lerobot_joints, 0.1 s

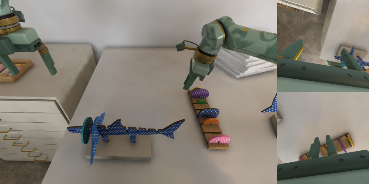R joints 102 39 -93 84 -112 98 -58, 567 -197 138, 5 17 -98, 95 -31 -1, 19. L joints 121 54 -99 91 147 -124 81, 504 327 249, 0 0 -100, 0 -100 0, 110. Torso joints 314. Base. Head 0 43. Camera 158 0 484, 73 0 -69, 0 -100 0
{"right_j1.pos": 102.1, "right_j2.pos": 38.7, "right_j3.pos": -92.6, "right_j4.pos": 83.6, "right_j5.pos": -111.8, "right_j6.pos": 97.8, "right_j7.pos": -57.6, "right_grip.pos": 17, "left_j1.pos": 121.4, "left_j2.pos": 53.8, "left_j3.pos": -98.7, "left_j4.pos": 91.2, "left_j5.pos": 147.4, "left_j6.pos": -124.3, "left_j7.pos": 81.0, "left_grip.pos": 100, "t1.pos": 313.7, "forward.pos": 0.0, "left.pos": 0.0, "turn_left.pos": 0.0, "pan.pos": -0.1, "tilt.pos": 43.4}

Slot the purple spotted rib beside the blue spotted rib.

{"right_j1.pos": 102.4, "right_j2.pos": 39.1, "right_j3.pos": -94.7, "right_j4.pos": 74.4, "right_j5.pos": -109.0, "right_j6.pos": 98.4, "right_j7.pos": -76.8, "right_grip.pos": 20, "left_j1.pos": 121.5, "left_j2.pos": 53.8, "left_j3.pos": -98.8, "left_j4.pos": 91.2, "left_j5.pos": 147.5, "left_j6.pos": -124.3, "left_j7.pos": 81.1, "left_grip.pos": 100, "t1.pos": 313.7, "forward.pos": 0.0, "left.pos": 0.1, "turn_left.pos": 0.0, "pan.pos": -0.1, "tilt.pos": 43.4}
